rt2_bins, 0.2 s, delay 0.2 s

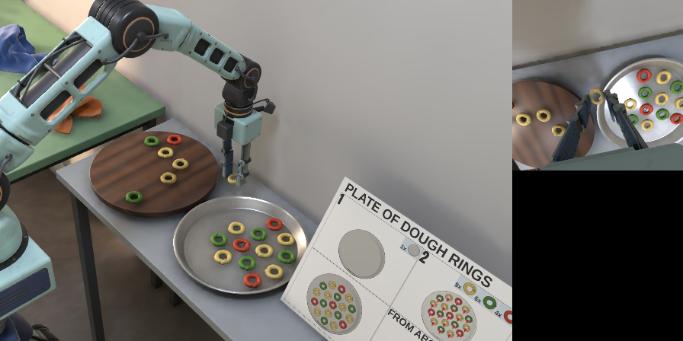R 623 -14 87, 0 0 -100, 5 -100 0, 33. Base. Camera -238 -874 1110, 57 52 -64, 71 -70 6

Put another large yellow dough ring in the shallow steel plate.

0 126 105 116 127 129 142 198 128 128 128
